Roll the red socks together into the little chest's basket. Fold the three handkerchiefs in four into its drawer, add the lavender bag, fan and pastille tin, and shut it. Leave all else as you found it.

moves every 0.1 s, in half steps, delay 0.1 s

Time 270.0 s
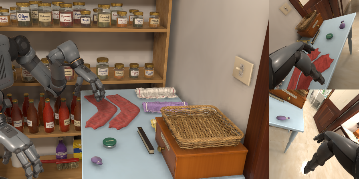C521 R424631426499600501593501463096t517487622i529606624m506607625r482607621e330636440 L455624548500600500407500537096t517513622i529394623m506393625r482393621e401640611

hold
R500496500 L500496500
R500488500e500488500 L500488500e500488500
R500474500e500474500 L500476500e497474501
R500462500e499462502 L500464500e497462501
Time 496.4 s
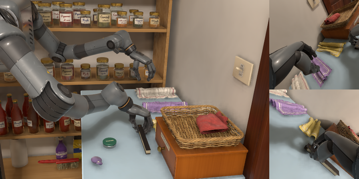C521 R513649522509600503596491527013t517533623i525563624m506563624r486561621e449581433 L519611581513599495405514528032t517478623i526429625m506429624r485429621e408593616

R495468502
R491474500499500502500
R482480501i500496499
R474484499
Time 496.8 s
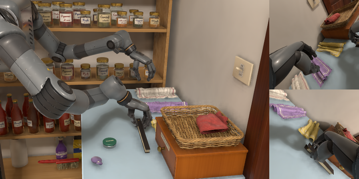C521 R512643522508600502596492527013t517533623i525562624m506563624r486560621e451578432 L519611581513599495405514528032t517478623i526430625m506429624r485429621e408593616

R462486501
R456490500
R458492501
R465496500
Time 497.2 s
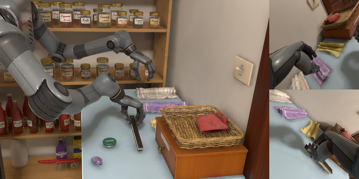C521 R504640522508600503596492527013t517533623i525562624m506563624r486560621e449579429 L519611581513599495405514528032t517478623i526429625m506429624r485429621e408593616

R480496500
hold
hold
hold
R499508502
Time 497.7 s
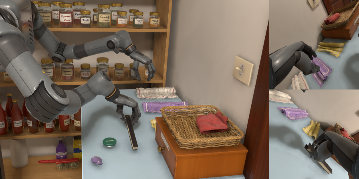C521 R500639522508600502596492527013t517533623i525562624m506563624r486560621e447579428 L519611581513599495405514528032t517478623i526429625m506429624r485429621e408593616

R499516502
R499522502e500504504
R499526502e500504504
R499528502
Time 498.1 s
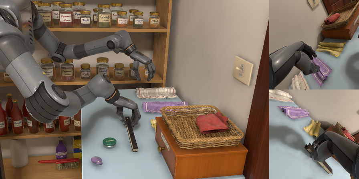C521 R500642522508600502596492527013t517533623i525562624m506563624r486560621e447580429 L519611581513599495405514528032t517478623i526429625m506429624r485429621e408593616

R499528502
R497526501
R498524499 L500500500
R499518502
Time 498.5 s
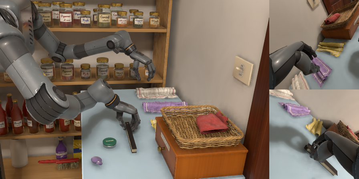C521 R500648523508600502596492527013t517533623i525563624m506562624r486561621e446582430 L519611581513599495405514528032t517478623i526429625m506429624r485429621e408593616

R501512503
R500504500
Rt500506498i500497499
Rt500502500i500499500m500499500r500499500
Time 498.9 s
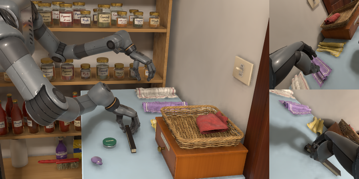C521 R500651523508600502596492527013t517533623i525563624m506562624r486561621e445584431 L519611581513599495405514528032t517478623i526429625m506429624r485429621e408593616

Rt500499500i500501500m500501500r500501500
R500500500t500499500i500501500m500502500r500502500
Rt500498500i500502500m500503500r500503500
Rt500498500i500503500m500503500r500503500
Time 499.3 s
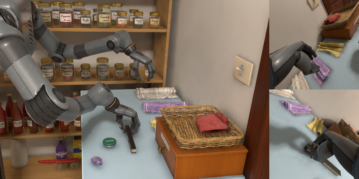C521 R500651523508600502596492527016t517532623i525564624m506563624r486562621e445584431 L519611581513599495405514528032t517478623i526429625m506429624r485429621e408593616

Rt500497500
Rt500498500
Rt500497500i500502500m500502500r500504500
Rt500492500i501507500m500507500r499510500
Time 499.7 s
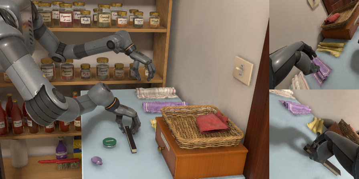C521 R500651523508600502596492527021t517529623i525567624m506566624r486565621e445584431 L519611581513599495405514528032t517478623i526429625m506429624r485429621e408593616

Rt500492500m500507500r499509500
Rt500493500
hold
Rm500501500
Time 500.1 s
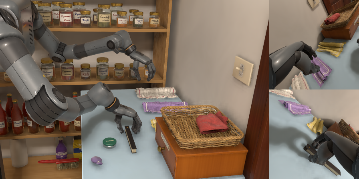C521 R500651523508600502596492527036t517521623i526573624m506573624r485574621e445584431 L519611581513599495405514528032t517478623i526430625m506429624r485429621e408593616

hold
R502498496
R502498490
R505498485
R504498482
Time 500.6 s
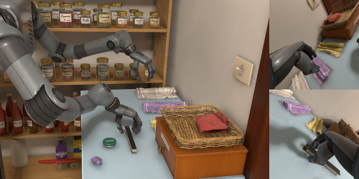C521 R500651522508600502596492527037t517520623i526574624m506573624r485574621e445583430 L519611581513599495405514528032t517478623i526429625m506429624r485429621e408593616

R505498478
R507500475
R509502471500502500500e496486481
R508502467500504500500e496486481
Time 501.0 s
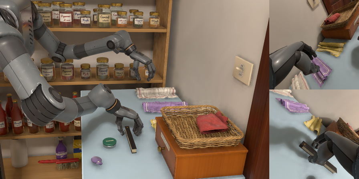C521 R501651517508600502596492527037t517520623i526574624m506573624r485574621e444582427 L519611581513599495405514528032t517478623i526429625m506429624r485429621e408593616

R507502470e495488482
R506502476500502500500
R503500488
hold
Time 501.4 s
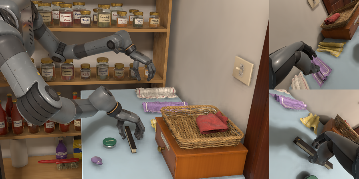C521 R503651511508600502596492525037t517520623i526574624m506573624r485574621e443579423 L519611581513599495405514528032t517478623i526429625m506429624r485429621e408593616

hold
R500500500t500502500i500498500m500498500r500497500
Ri500499500m500500501r500495500
R500500500500502500500t501507500i500497500m500499500r500495500
Rt500503500i500497500m500496500r500496500
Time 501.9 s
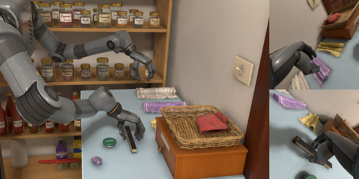C521 R503651511508600502597492525035t517521623i526573624m506572624r485572621e443579423 L519611581513599495405514528032t517478623i526429625m506429624r485429621e408593616

R500500500499502502500t500503500i500496500m500495500r500495500
R501500498499502502500t500503500i499494500m500493500r501494500
R501500498500502500500i500496500r501494500
R501500498500502500500t500505500i499494500m500495500r501494500
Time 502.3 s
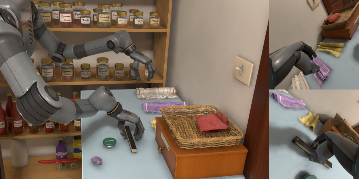C521 R503651511507600502597493523026t517525623i525568624m506568625r486566621e443579423 L519611581513599495405514528032t517478623i526429625m506429624r485429621e408593616

R501500498499502502500t500509500m500495500r500495500
Rt500503500i500496500m500495500r501494500
R500500500500502500500t500498500i500496500m500495500r500499499
Rt500501500i500499500m500499500r500498499
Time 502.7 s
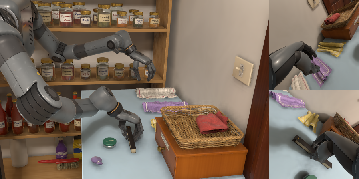C521 R503651510506600502597493522016t517530624i525563625m506562625r486560622e443579423 L519611581513599495405514528032t517478623i526429625m506429624r485429621e408593616

Rt500508498i500498499r500499499
Rt501515496i500497498m500500499
Rt501515496i500494498m500498499
Rm500497498r500498499
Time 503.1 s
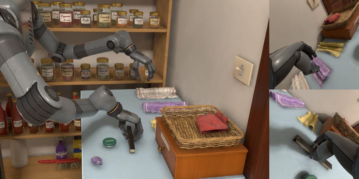C521 R503651510507600502597493521014t517531623i525563624m506561625r486559621e443579423 L519611581513599495405514528032t517478623i526429625m506429624r485429621e408593616

Rt500510497i499493498r500497499
hold
Rm500497499
hold
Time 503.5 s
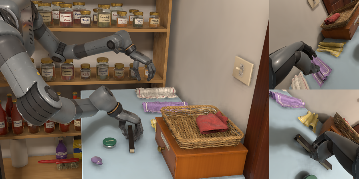C521 R503651510507600502597493521012t517533623i525563624m506561624r486559621e443579423 L519611581513599495405514528032t517478623i526429625m506429624r485429621e408593616

hold
R498490499
R498478499
R498468499
R496464500
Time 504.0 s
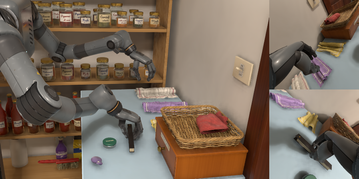C521 R503649510507600502597493521012t517533623i525562624m506561624r486559621e443579423 L519611581513599495405514528032t517478623i526429625m506429624r485429621e408593616

R495462502
R496462500
R494468499
R492476499e504486491
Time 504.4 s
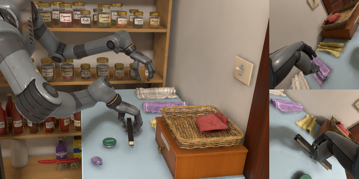C521 R502641510507600502597493521012t517533623i525562624m506561624r486559621e443576421 L519611581513599495405514528032t517478623i526429625m506429624r485429621e408593616

R484484497e500488489
R470488498
R456492496
R443494494
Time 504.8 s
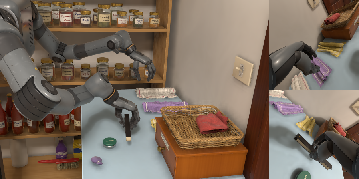C521 R498637510507600502597493521012t517533623i525562624m506561624r486559621e443574419 L519611581513599495405514528032t517478623i526429625m506429624r485429621e408593616

R437496494
R437496494
R446496493e482498486
R459498495e490496489
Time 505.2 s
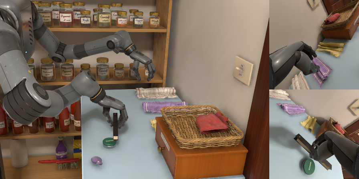C521 R486636509507600502597493521012t517533623i525562624m506561624r486559621e438575415 L519611581513599495405514528032t517478623i526429625m506429624r485429621e408593616

R477500498
hold
hold
hold
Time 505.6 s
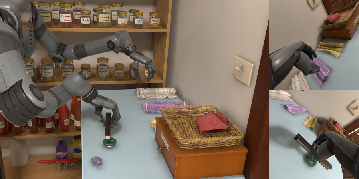C521 R480636508507600502597493521012t517533623i525562624m506561624r486559621e436574413 L519611581513599495405514528032t517478623i526429625m506429624r485429621e408593616

R489500500
R478502501
R468506503
R463506503
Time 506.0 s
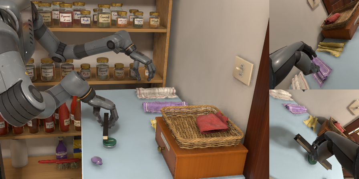C521 R477636508507600502597493521012t517533623i525562624m506561624r486559621e435575413 L519611581513599495405514528032t517478623i526429625m506429624r485429621e408593616

R461508504
R461510504
R463512505
R465512504
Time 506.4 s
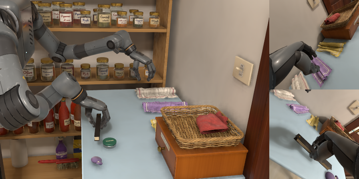C521 R469638509507600502597493521012t517533623i525562624m506561624r486559621e432578413 L519611581513599495405514528032t517478623i526429625m506429624r485429621e408593616

R472512503e495506502
R481514503
R490518502
R495522502
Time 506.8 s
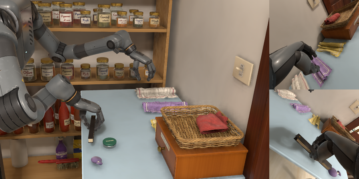C521 R463641510507600502597493521012t517533623i525562624m506561624r486559621e430580414 L519611581513599495405514528032t517478623i526429625m506429624r485429621e408593616

R497526501
R498530499
R500532500
R499530502
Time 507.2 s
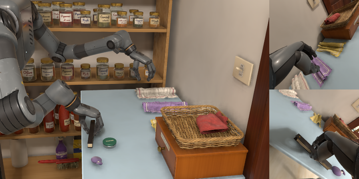C521 R463647510507600502598493521012t517533623i525562624m506561624r486559621e429582415 L519611581513599495405514528032t517478623i526429625m506429624r485429621e408593616

R497522501
R498514499
R500506500
hold
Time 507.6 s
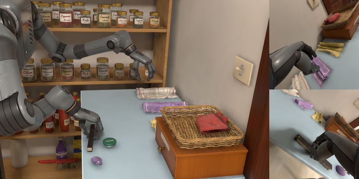C521 R463651510507600502598493521012t517533623i525562624m506560624r486558621e428584416 L519611581513599495405514528032t517478623i526429625m506429624r485429621e408593616

hold
Rt500508498i500495499m500498499
Rt500503500i500498500m500499500r500499500
Rt500499500i500501500m500501500r500501500
Rt500499500i500501500m500502500r500502500
Rt500499500i500502500m500502500r500503500
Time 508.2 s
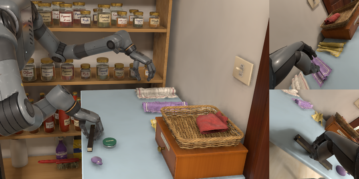C521 R463651510507600502598493521014t517531624i525563625m506561624r486559621e428584416 L519611581513599495405514528032t517478623i526429625m506429624r485429621e408593616

Rt500498500i500503500m500503500r500503500
Rt500497500i500503500m500503500r500503500
Rm500503500
Rt500498500m500503500r500505500
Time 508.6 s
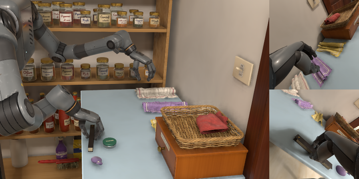C521 R463651510507600502598493521019t517529623i525566625m506564624r486562621e428584416 L519611581513599495405514528032t517478623i526429625m506429624r485429621e408593616

Rt500498500
Rt500497500i500502500m500503500r500505500
Rt500494500i500504500m500505500r499506500
Rt500495500i500504500
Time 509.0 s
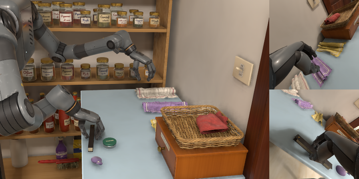C521 R463651510507600502598493521024t517527623i525567625m506567624r486567621e428584416 L519611581513599495405514528032t517478623i526429625m506429624r485429621e408593616

hold
hold
hold
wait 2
R500490500
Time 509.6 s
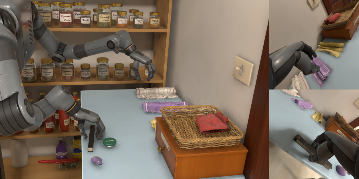C521 R463651510507600502598493521033t517522623i526571625m506571624r485572621e428584416 L519611581513599495405514528032t517478623i526429625m506429624r485429621e408593616

R500478500
R500468500e511486494
R500464500
R502464501
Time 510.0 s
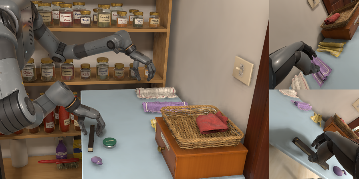C521 R463646510507600502597493521033t517522623i526571625m506571624r485572621e429583415 L519611581513599495405514528032t517478623i526429625m506429624r485429621e408593616

R502466501
R508470497501500498500
R515472491500500496500i500501500m500501500
R527472484502500490500
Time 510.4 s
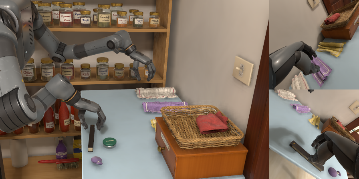C521 R464640510507600502597492521033t517522623i526571625m506571624r485572621e430580414 L519611581513599495405514528032t517478623i526429625m506429624r485429621e408593616

R538474478504500486500
R548476471504500482500
R556476468504500480500t500499500r500501500
R559478465505502478500e499462478
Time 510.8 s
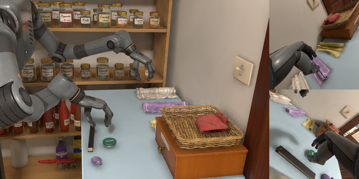C521 R473634504519598504596481521034t517522623i526572625m506572624r485572621e429575410 L519611581513599495405514528032t517478623i526429625m506429624r485429621e408593616

R560482463504502476500
R563484462504500476500
R561488461505500478500
R552492466505502478500
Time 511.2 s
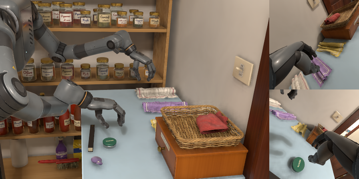C521 R487630497535593507591464519035t517521623i526572625m506572624r485573621e428567405 L519611581513599495405514528032t517478623i526429625m506429624r485429621e408593616

R547496468504502480500
R543500471504500482500
R540506474504500482500i500501500m500501500e501496498
R540514474504500480500
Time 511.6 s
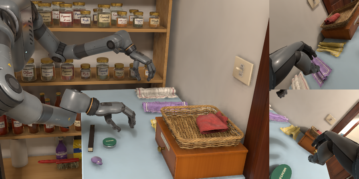C521 R497629491547588510586452517035t517521623i526572625m506572624r485573621e426565403 L519611581513599495405514528032t517478623i526429625m506429624r485429621e408593616

R540520474504500480500
R538524473504500482500
R536526474504500482500t500499500r500501500
R534528473503500484500
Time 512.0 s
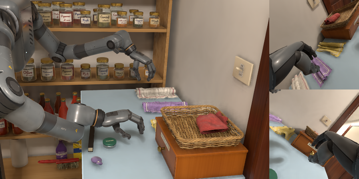C521 R507633485561579512577438515036t517521623i526573625m506573624r485573621e426567404 L519611581513599495405514528032t517478623i526429625m506429624r485429621e408593616

R530528476503500484500
R529526480504500486500
R526526481503500488500
R520522485502500490500
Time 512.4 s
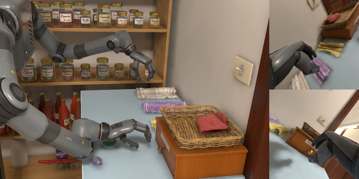C521 R514639480569571515569429514036t517520623i526573625m506573624r485574621e427571406 L519611581513599495405514528032t517478623i526429625m506429624r485429621e408593616

R513518490501500492500
R507510494
hold
hold
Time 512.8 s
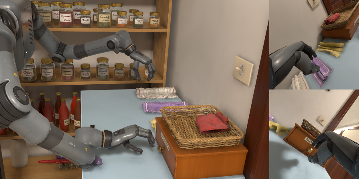C521 R516642478572567515566426513036t517520623i526573625m506573624r485574621e428574408 L519611581513599495405514528032t517478623i526429625m506429624r485429621e408593616

hold
R506502501501500498500
R513504501
R516504503501502498500
R518504504500502496500
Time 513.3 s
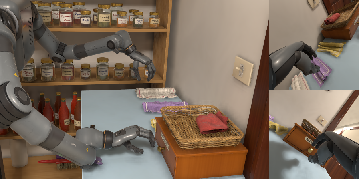C521 R518642478573567515565425513036t517520623i526573625m506573624r485574621e428575409 L519611581513599495405514528032t517478623i526429625m506429624r485429621e408593616

R520506504500500496500
R522508505
R523508503501500498500e517506516
R521506503502500496500
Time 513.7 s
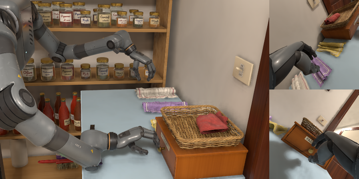C521 R522643479575565515564424513036t517520623i526573625m506573624r485574621e430577412 L519611581513599495405514528032t517478623i526429625m506429624r485429621e408593616

R516506503
R514506504t500502500i500497500m500498500r500497500
R512504503t500504500i500498500m500499500
R508504501t501511498i500494499m500497499r500495500
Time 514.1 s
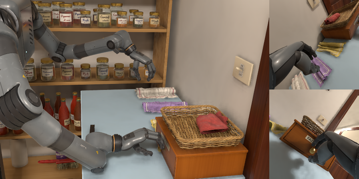C521 R526645480576563516562423512036t517520623i526573625m506573624r485573621e433578415 L519611581513599495405514528032t517478623i526429625m506429624r485429621e407593616

R506504501t500503500i500496500m500496500
R506504501t500503500i500497500m500499500r500495500
R504502500t500508499i500495499m500497500r500496500
R504502502t502518495i499490497m500495499
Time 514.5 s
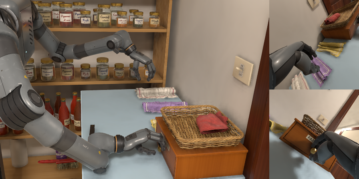C521 R528646480576563516562423512026t517526623i525568625m506570624r486568621e434579416 L519611581513599495405514528032t517478623i526429625m506429624r485429621e407593616

Rt502517494i499490497m500495498
R500502500500500500500t501512496
Rt501509496i499491497m500496498
Rt501512496i499488497m500493499r500499500
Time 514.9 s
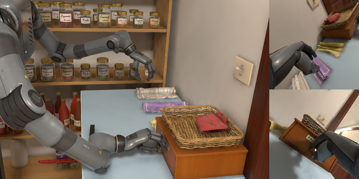C521 R528646480576563516562422512011t518538620i525564623m506567623r486565621e434579416 L519611581513599495405514528032t517478623i526429625m506429624r485429621e407593616

R501502498t501513496i499487497m500492499r500496500
hold
R501504498t501515494i499487496m500491497r500495500
Rt502516494i499487496
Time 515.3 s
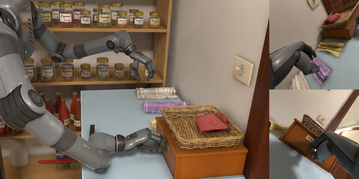C521 R528645480576563516562422512010t518538621i525563624m506566624r486562621e434579416 L518611581513599495405514528032t517478623i526429625m506429624r485429621e407593616

Ri499487496m500491497
Rr500499500
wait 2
R498506499
R495506498
R491506496
R485506495
